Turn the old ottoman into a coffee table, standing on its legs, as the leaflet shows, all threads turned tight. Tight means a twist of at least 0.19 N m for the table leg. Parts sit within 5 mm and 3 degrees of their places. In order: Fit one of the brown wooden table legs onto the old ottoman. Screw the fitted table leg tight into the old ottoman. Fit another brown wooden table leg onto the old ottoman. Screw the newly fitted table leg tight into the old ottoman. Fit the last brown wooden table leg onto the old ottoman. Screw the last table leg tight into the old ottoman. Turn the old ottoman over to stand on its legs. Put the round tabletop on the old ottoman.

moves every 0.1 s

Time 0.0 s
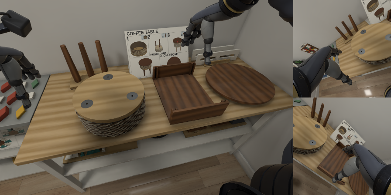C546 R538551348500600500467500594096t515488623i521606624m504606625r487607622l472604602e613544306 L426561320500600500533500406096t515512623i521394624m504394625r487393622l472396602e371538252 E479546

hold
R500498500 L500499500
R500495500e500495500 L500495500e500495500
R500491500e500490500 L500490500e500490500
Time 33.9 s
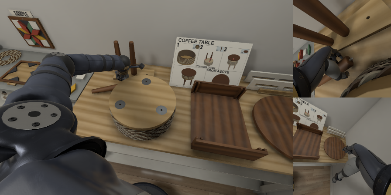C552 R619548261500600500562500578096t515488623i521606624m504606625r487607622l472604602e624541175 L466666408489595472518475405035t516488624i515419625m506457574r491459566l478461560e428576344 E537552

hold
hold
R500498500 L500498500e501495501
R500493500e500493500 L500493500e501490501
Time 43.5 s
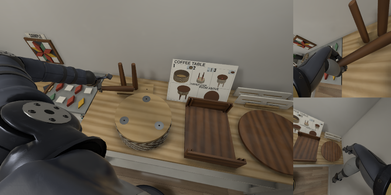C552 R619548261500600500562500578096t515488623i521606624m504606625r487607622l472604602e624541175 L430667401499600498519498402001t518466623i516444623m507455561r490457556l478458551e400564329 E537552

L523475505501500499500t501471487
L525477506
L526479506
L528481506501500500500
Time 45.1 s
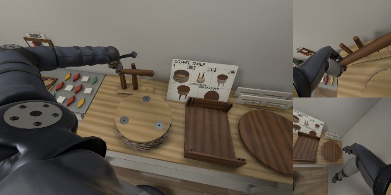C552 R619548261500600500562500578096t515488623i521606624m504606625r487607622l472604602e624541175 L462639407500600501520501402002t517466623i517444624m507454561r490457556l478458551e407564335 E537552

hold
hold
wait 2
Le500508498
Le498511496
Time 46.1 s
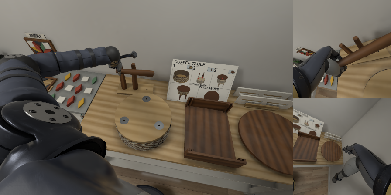C552 R619548261500600500562500578096t515488623i521606624m504606625r487607622l472604602e624541175 L462639407500600501520501402002t517466623i517444624m507454561r490457556l478458551e406570333 E537552

Lt500471487e499513495
Le500515495
Le501518494
Le502519494
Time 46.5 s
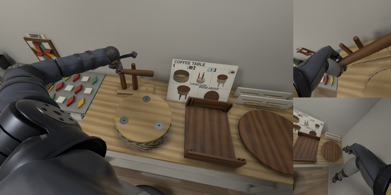C552 R619548261500600500562500578096t515488623i521606624m504606625r487607622l472604602e623541175 L462639407500600501520501402002t517466623i517444624m507454561r490457556l478458551e406577330 E537552

Le503519494
Le504522492
Le504519493
hold
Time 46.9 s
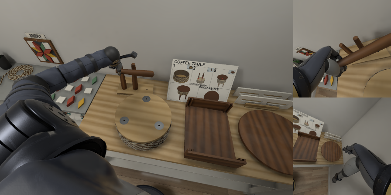C552 R619548261500600500562500578096t515488623i521606624m504606625r487607622l472604602e623541175 L462640407500600501520501402002t517466623i517444624m507454561r490457556l478458551e408586327 E537552

hold
hold
L495504496501498499500
L489510491501496497500
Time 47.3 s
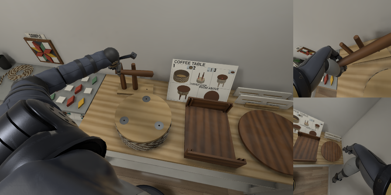C552 R619549261500600500562500578096t515488623i521606624m504606625r487607622l472604602e623541175 L461640407500600501521501402002t517466623i517444624m507454561r490457556l478458551e407586326 E537552

L482517485502494496500
L476522481502493495500
L472527478502491494500
L470529477502490494500
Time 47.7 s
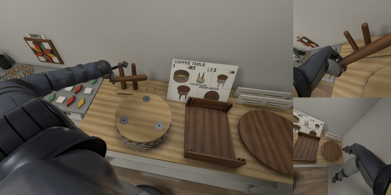C552 R619548261500600500562500578096t515488623i521606624m504606625r487607622l472604602e624541175 L450651399507600504533502406002t517466623i517444624m507454561r490457556l478458551e399582320 E537552

L469530476503490494500
L470530475503490494500
L469530475503489494500
L469531475503489494500
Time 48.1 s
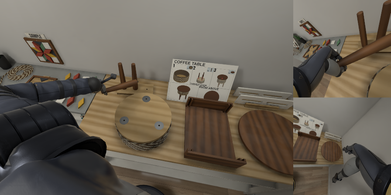C552 R619548261500600500562500578096t515488623i521606624m504606625r487607622l472604602e623541175 L437665388515598510547502412002t517466623i517444624m507454561r490457556l478458551e392580312 E537552

L470532475503490494500t500471486
L472533475503490494500
L477534474503489495500e498524467
L481536472503489495500
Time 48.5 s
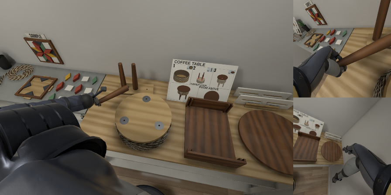C552 R619548261500600500562500578096t515488623i521606624m504606625r487607622l472604602e624541175 L426679378520597516560501420002t516466623i517444624m507454561r490457556l478458551e389589299 E537552

L486538472503490496500
L490539472503490497500
L493538476503491497500e515531473
L495536480502493498500
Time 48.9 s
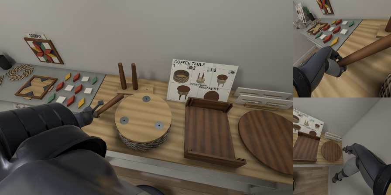C552 R619549261500600500562500578096t515488623i521606624m504606625r487607622l472604602e624541175 L421696368522595522571500429002t516466623i517444624m507454561r490457556l478458551e393602285 E537552

L497532486501495499500
L499527491501497499500
L500520496
L500514498
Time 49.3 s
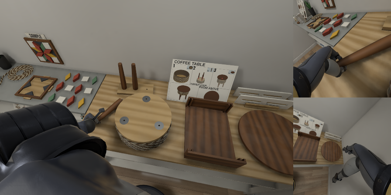C552 R619549261500600500562500578096t515488623i521606624m504606625r487607622l472604602e623541175 L421707364522595524573500432002t516466623i517444624m507454561r490457556l478458551e400611280 E537552

L500506500
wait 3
L500501500t499485495i502513495m500500501
Lt501500500i500501500
Lt500501500i500499500
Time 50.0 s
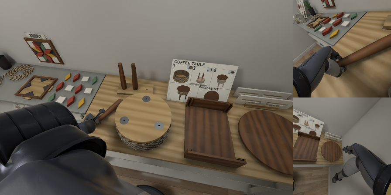C552 R619549261500600500562500578096t515488623i521606624m504606625r487607622l472604602e623541175 L420708364522595524573500432003t516467623i516443624m507454561r490457556l478458551e401612280 E537552

Lt500502500i500498500
Lt499503500i500497500
Lt499508500i499491500m500502503r500501502l500501501
Lt499516501i499482501m500501504r500500504l501503503
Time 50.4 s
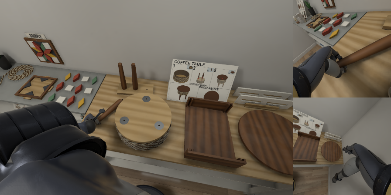C552 R619549261500600500562500578096t515488623i521606624m504606625r487607622l472604602e623541175 L421708364522595524573500432008t516470623i516439624m507454562r490457557l478458551e401612280 E537552

Lt498518501i499480501m500501506r500502506l500501504
Lt498516501i499482500m500500506r500501503l500501503
Lt498511501i499488500m499500506r500500502l501500506
Lm499500506r500500502
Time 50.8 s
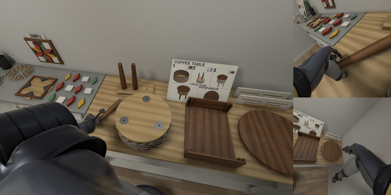C552 R619549261500600500562500578096t515488623i521606624m504606625r487607622l472604602e623541175 L421708365522594524573500432034t515486624i515417625m507456569r490459561l478460556e401612280 E537552

Lt500494500i501505500m500501504r500501504
Lt501480497i502520498m500501500r500501501l500500499
Lt502467492i503531494m500500497r500500498l500500497
Lt502464489i503532491m500500497
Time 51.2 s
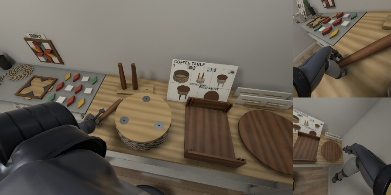C552 R619549261500600500562500578096t515488623i521606624m504606625r487607622l472604602e623541175 L421708364522595524573500432011t516471622i516433623m506456571r490459563l479460558e401612280 E537552

Lt499512502i499490502m500500502r500500502l500500502
Lt499517503i499488503m500500502r500501503l500501502
Lt499519503i499486503m500500502r500501503l500500502
Lt499516501i499489501m500500502r500500502l500500501
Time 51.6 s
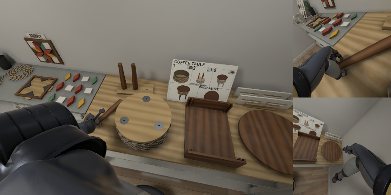C552 R619549261500600500562500578096t515488623i521606624m504606625r487607622l472604602e623541175 L421708365522594524573500432026t516482624i515425626m506456572r490460565l478461559e401612280 E537552

Li499492500
Lt499506500
Lt499502500i500497500
Lt499500500i500499500
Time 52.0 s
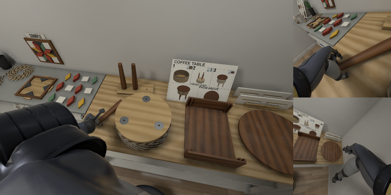C552 R619549261500600500562500578096t515488623i521606624m504606625r487607622l472604602e623541175 L421708365522594524573500432036t515489624i515419626m506456574r490460566l478461559e401612280 E537552

Lt499498500
Lt499497500i500502500
Lt499496500
Lt498495500i500504500
Lt498494500i500505500
Lt498493500i500505500
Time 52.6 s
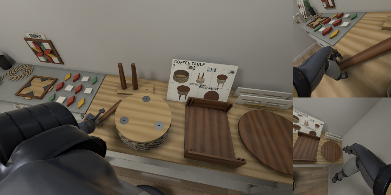C552 R619549261500600500562500578096t515488623i521606624m504606625r487607622l472604602e623541175 L421707365522594524573500432034t515488625i515421626m506456574r490460566l478461559e401612280 E537552

Lt499493500i500504500
Lt499492500i500504500
hold
Lt499493500
Li500501499l501500500
Lt498494499
hold
